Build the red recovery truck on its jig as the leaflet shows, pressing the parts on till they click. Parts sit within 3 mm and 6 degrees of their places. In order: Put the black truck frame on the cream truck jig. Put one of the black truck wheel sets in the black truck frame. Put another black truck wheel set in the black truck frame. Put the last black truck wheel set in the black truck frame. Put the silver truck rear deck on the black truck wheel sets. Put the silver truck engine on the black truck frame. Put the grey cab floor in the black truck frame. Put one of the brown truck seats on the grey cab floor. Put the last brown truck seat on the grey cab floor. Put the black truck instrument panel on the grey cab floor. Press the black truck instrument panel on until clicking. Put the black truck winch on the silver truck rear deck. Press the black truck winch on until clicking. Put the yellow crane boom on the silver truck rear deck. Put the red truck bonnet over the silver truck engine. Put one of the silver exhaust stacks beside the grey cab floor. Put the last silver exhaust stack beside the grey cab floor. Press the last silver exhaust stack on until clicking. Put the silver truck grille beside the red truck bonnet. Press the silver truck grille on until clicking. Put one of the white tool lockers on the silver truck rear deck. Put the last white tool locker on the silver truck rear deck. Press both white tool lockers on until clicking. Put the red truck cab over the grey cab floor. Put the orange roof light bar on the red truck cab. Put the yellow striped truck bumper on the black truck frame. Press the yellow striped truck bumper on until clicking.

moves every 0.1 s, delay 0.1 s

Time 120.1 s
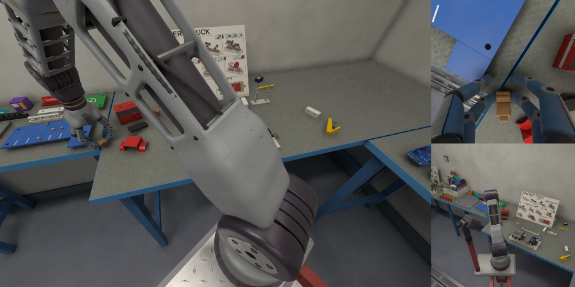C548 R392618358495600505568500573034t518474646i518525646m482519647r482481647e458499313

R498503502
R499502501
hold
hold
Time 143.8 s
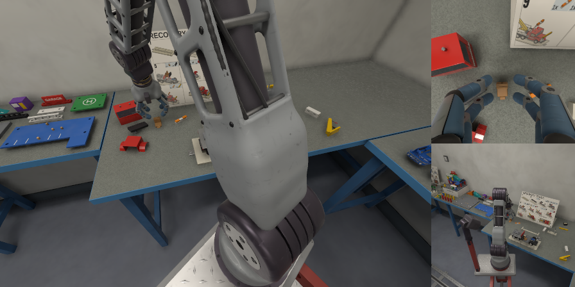C548 R438609386493595530596498529035t518475647i518526646m482525647r482474646e485485313

R499507502505500503500
R499510503
R499508502501500500500
R500503501
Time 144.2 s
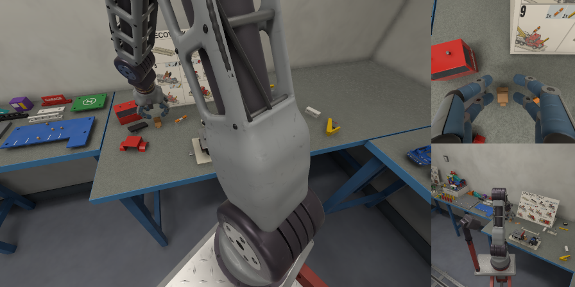C548 R438611387488591539596500529035t518475647i518526646m482525647r482474646e486484312

hold
hold
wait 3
R499501500500499500500
R497502500
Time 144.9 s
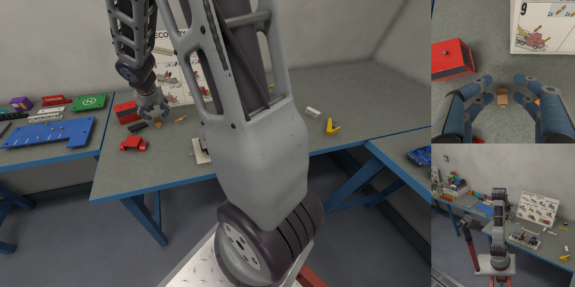C548 R438611387488591540596500529035t518475647i518526646m482525647r482474646e485485312

R497506501500499500500
R498509502
R499510503
R499509503
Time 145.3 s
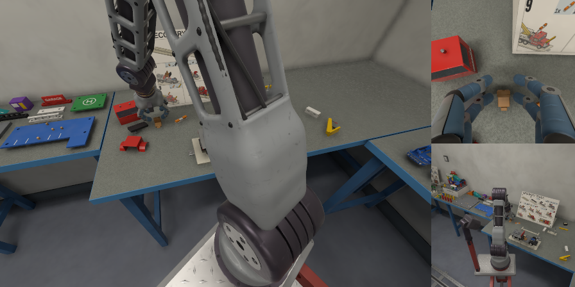C548 R437614387488591540595500530035t518475647i518526646m482525647r482474646e484486314

R500507502
R500504501
hold
hold
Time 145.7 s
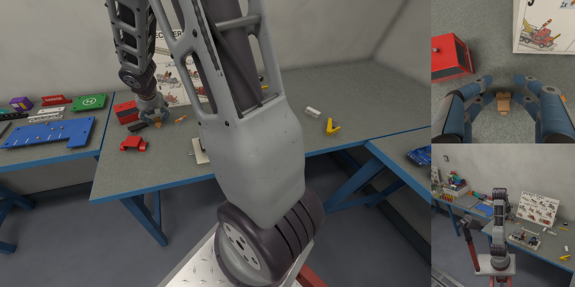C548 R437616388488591540595500530035t518475647i518526646m482525647r482474646e482487316

hold
Rm500495501r500504501
hold
Rr500504501
Rm500494499r500506500
Rm500493499r500506499
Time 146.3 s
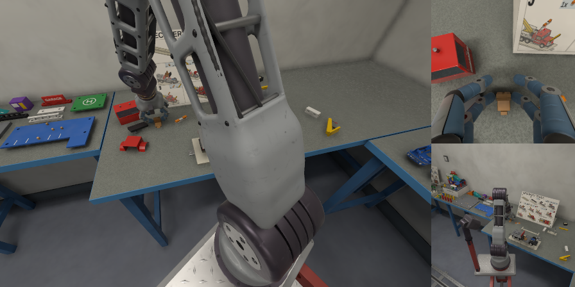C548 R437616388488591540595500530035t518475647i518526646m482521648r482478647e482487316

Rr500507499
Rm500493499r500507499
Rm500492498
Rm500491497
hold
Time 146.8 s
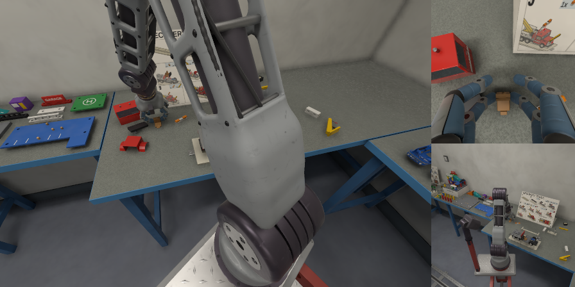C548 R437616388488591540595500530035t518475647i518526646m482519648r482480648e482487316

Rm500491497
Rm500491497
hold
R500500502498500499500
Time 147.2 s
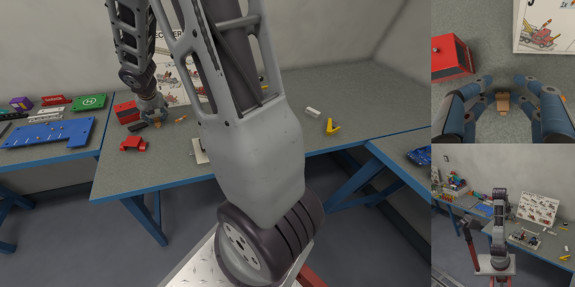C548 R437616388488591540595500530035t518475647i518526646m482518647r482480648e482487316

R500501504493500497500
R499501505488500496500
R498501504485500495500
R497502505482500494500
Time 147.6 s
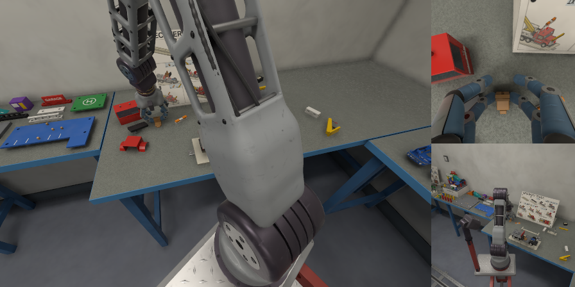C548 R437617389492595529595499530035t518475647i518526646m482517647r482480648e482488318

R497504506480500494500
R497503507486500496500
R498503505494500498500
R498502504
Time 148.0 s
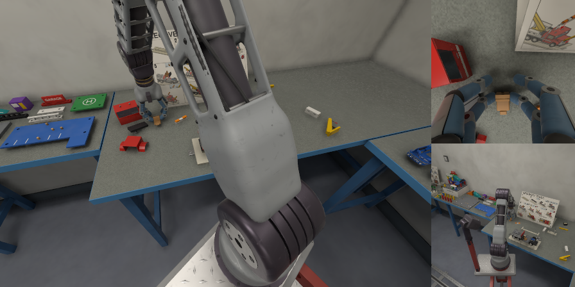C548 R436618391498600508595499530035t518475647i518526646m482518647r482480648e479494326

R499503505
R499503505
R499504504
R499504503
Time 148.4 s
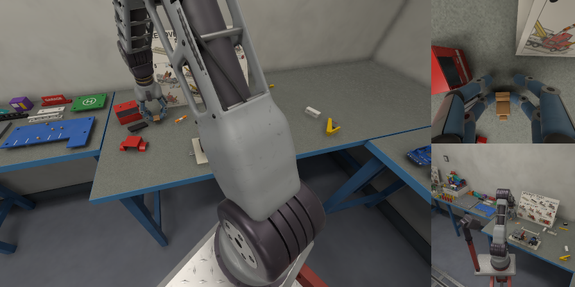C548 R435618392498600507595499530035t518475647i518526646m482518647r482480648e478496328

R499504503
R499504503
R499503503
R499503502
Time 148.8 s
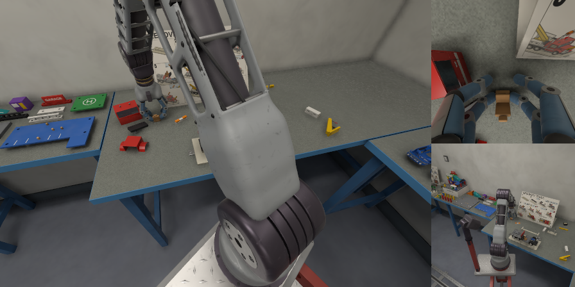C548 R435619394498600507595499530035t518475647i518526646m482518647r482480648e478497329

hold
Rr500505499
Rr500504499
R500502501
Rm500505500r500494500
hold
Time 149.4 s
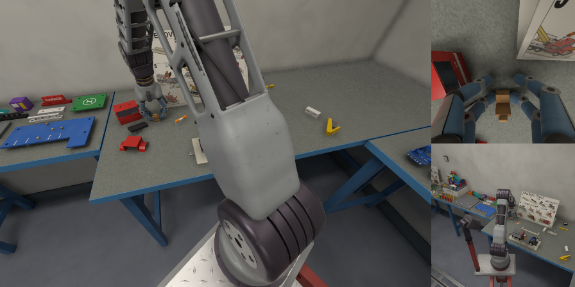C548 R435619394498600507595500530035t518475647i518526646m482518647r482480648e478497329

Rm500504499r500494500
Rm500505500r500493501
Rm500502500r500493502
Rm500501501r500496502
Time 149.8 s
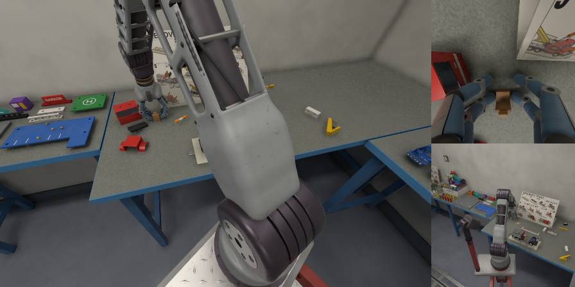C548 R435619394498600507595500530035t518475647i518526646m482522647r482477647e477497330

Rr500499501
Rm500499500r500501501
Rr500502501
Rr500503501
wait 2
R501496500r500501500
R501488500r500499500
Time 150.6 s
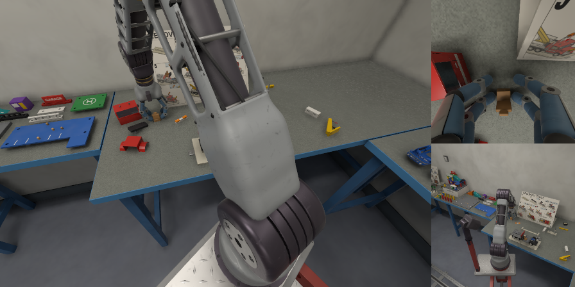C548 R434619394498600507595500530035t518475647i518526646m482523647r482478648e477497330

R501476500i500501500m500502500r500498499
R500469499499500500500i500501500r500495499
R501467495495500499500t500501500i500499500r500497499
R502473493492499498500i500498500
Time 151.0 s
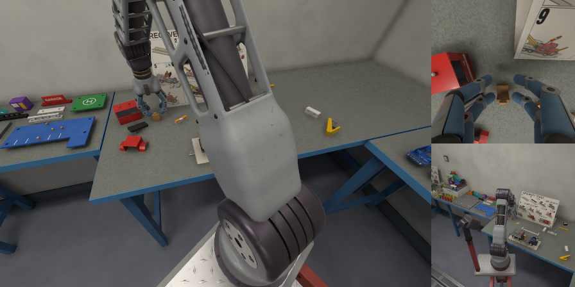C548 R435611394498600507595499530036t518475647i518526646m482524647r482477648e480494326

R502489494494499498500r500500499
R501504497497500499500
R500508498
Rm500500499
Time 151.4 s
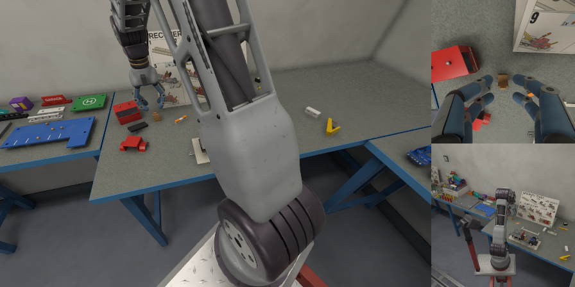C548 R435606391500600500595500531033t518475647i518525646m482525647r482475647e481493325

R500501500
hold
hold
hold
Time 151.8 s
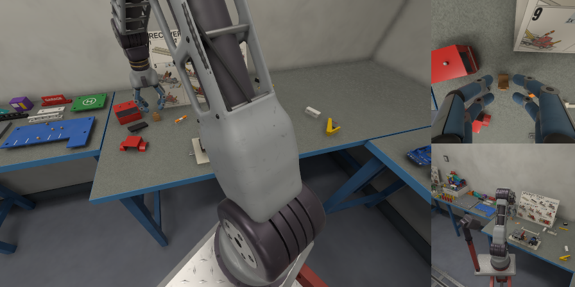C548 R435607391500600499595500530033t518476647i518524646m482525646r482475647e480493326

hold
R500501501500499500500
R499502503
R499506503
R500509501
R500510499
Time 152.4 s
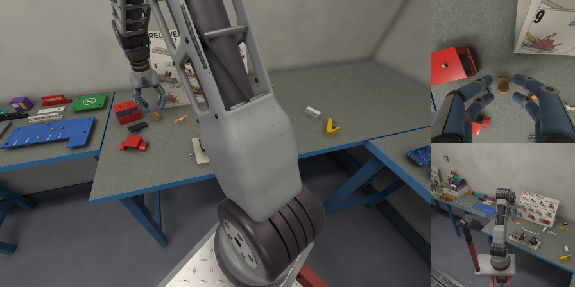C548 R435608392500600499595500531033t518476647i518524646m482525646r482475647e480494327

R500509500
R500506500
R500504500
hold
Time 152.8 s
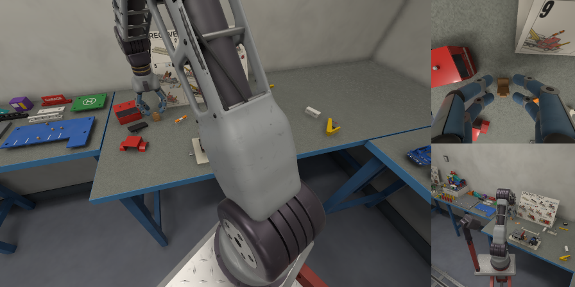C548 R435611392500600499595500531033t518476647i518524646m482525646r482475647e479495328

hold
hold
Rt500503500i500497501m500496501r500505501
Ri500497500r500504501
Rr500504501
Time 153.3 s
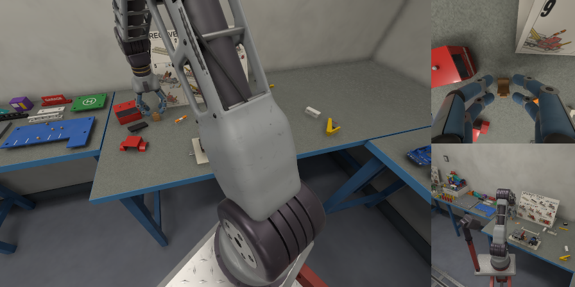C548 R435611392500600499595500531030t518477647i518523647m482524647r482477647e479495328

Rm500496501r500504501
Rm500496501r500504501
Rm500496501r500505500
Rm500495500r500506499
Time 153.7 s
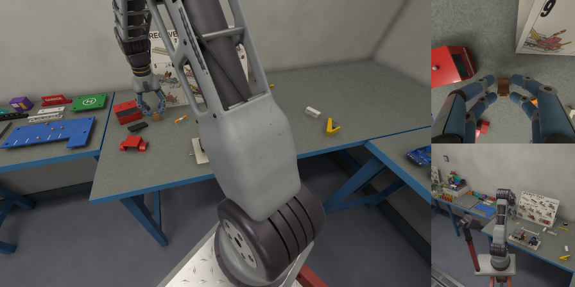C548 R435611392500600499595500531027t518478647i518522646m482519648r482481648e479495328

Rm500494499r500507499
Rm500493499r500506499
Rm500493499r500506499
Rm500493499r500506499
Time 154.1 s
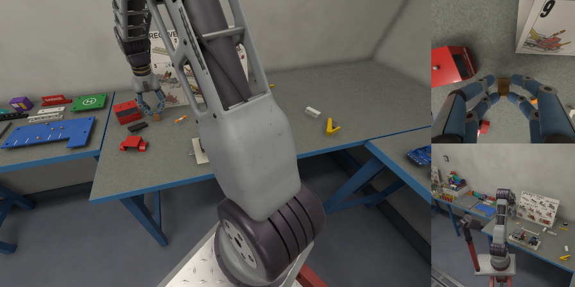C548 R435611392500600499595500531027t518478647i518522646m482514648r482486648e479495328

Rm500493498
Rr500507499
R500497500
R500490500
R504480500500501500500
R511472500500504500500
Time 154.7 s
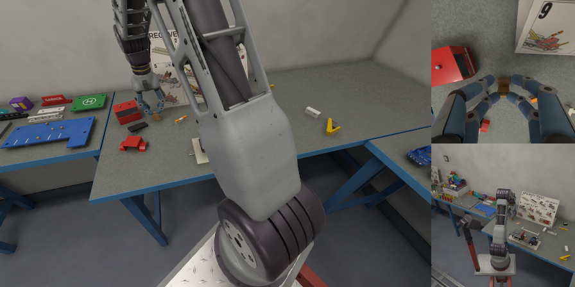C548 R435610392500600499595500531027t518478647i518522646m482514648r482487649e479495327

R526472499500510500500
R543479498500518500500
R557485497500526500500
R564488496500531500500
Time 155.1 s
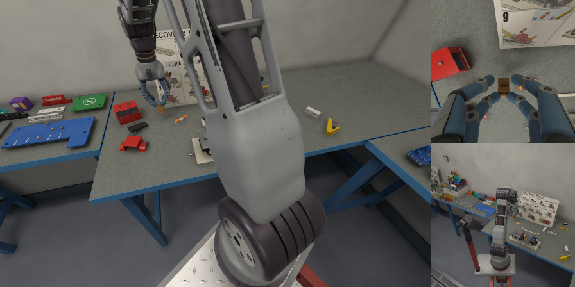C548 R445600392500600500598500518027t518478647i518522646m482514648r482487649e487489322

R565488494500534500500
R565487490500535500500
R564486485499536499500
R563486480499537499500
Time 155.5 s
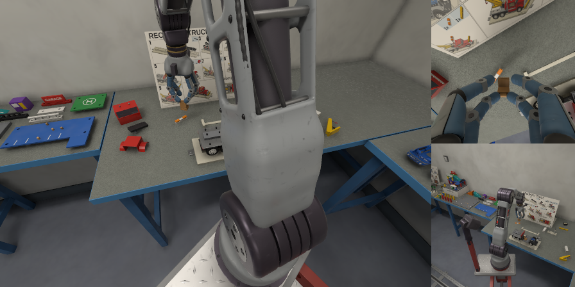C548 R470595389499600500596501473027t518478647i518522646m482514648r482487649e500482315

R560486475499538499500
R558485470500537499500
R556484467500535499500
R554483464500533499500
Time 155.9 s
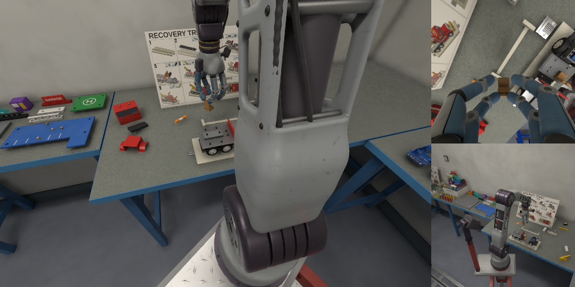C548 R495589379499600500570500428027t518478647i518522646m482514648r482487649e511476301

R551487463499530499500
R546496464499526499500
R535511473499518499500
R519526485500509499500
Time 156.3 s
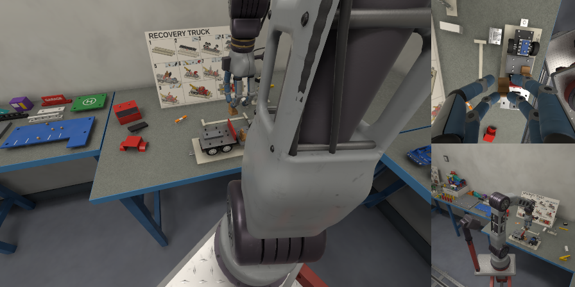C548 R515584364499600500534500406027t518478647i518522646m482514648r482487649e517472284

R506533495
R500528499
R499517500
R500507500
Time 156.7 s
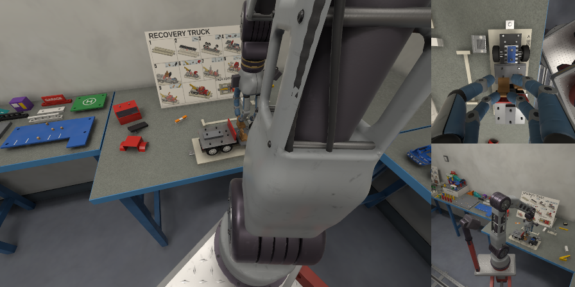C548 R520595360500600500526500403027t518478647i518522646m482514648r482487649e517473287

hold
hold
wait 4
R499502500500500501500
R500504500
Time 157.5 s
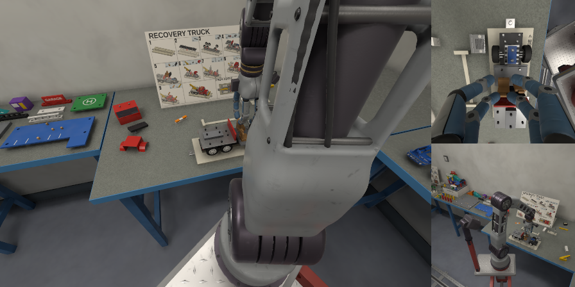C548 R520597360500600500526500404027t518478647i518522646m482514648r482487649e517473288

R500506500
R500507500
R500506500
R500504500
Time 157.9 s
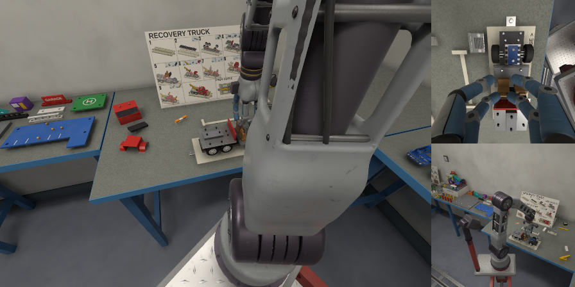C548 R520599360499600500526500403027t518478647i518522646m482514648r482487649e518473290

hold
hold
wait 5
R500503500
R500504500
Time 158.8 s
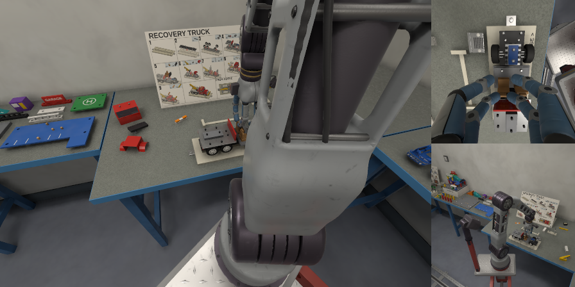C548 R520600360499600500526500404027t518478647i518522646m482514648r482487649e518473291

R500506500
R500507500m500494498r500504499
R500508500
R500508499
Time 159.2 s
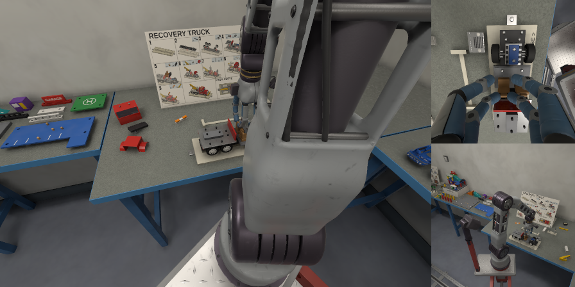C548 R520600361499600500526500404027t518478647i518522646m482515648r482487649e518473292

R500509499r500504499
hold
Rm500496499r500503500
R500508499500500499500
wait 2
R500505499
R500502499
hold
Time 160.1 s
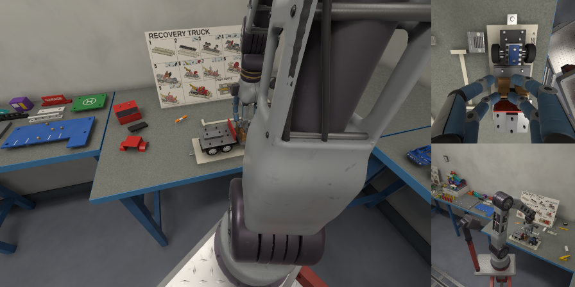C548 R520600361498600500526501404027t518478647i518522646m482515647r482487648e518473291

hold
hold
Rm500505500r500496500
Rr500496499
Rm500504499
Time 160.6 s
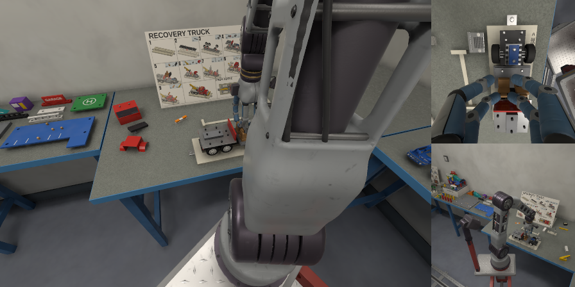C548 R520600361498600500526501404027t518478647i518522646m482515648r482487648e518473291

Rm500506500r500494500
Rm500502500r500491502
Rm500501501
Rm500498501r500496502
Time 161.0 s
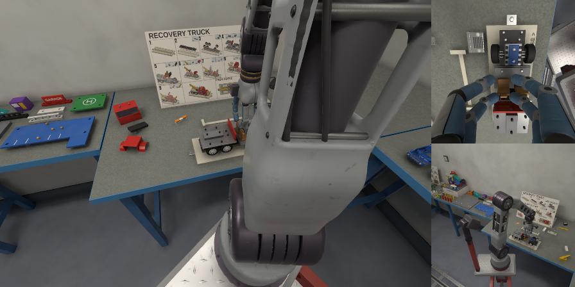C548 R520601360499600500526501404027t518478647i518522646m482519647r482482647e518473292

Rm500496501r500501501
Rm500496501r500504500
Rm500498501
Rm500500501
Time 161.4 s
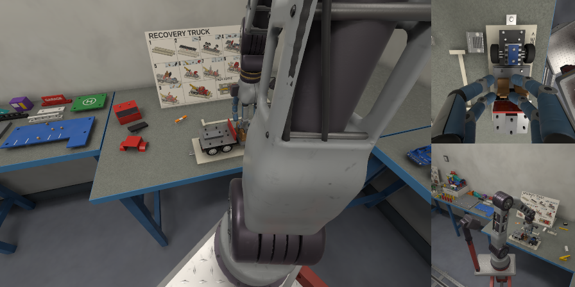C548 R520601360499600500526500404027t518478647i518522646m482517648r482479649e518473292

Rm500501500
Rm500503499r500502499
R499496501m500506498r500497498
R498488501500499500500t500496500i500504500m500510498r500494498
R492478501502494502500t500493500i500507500m500512498r500489498
R483472502503488504500t500490500i500510500m500511500r500488499
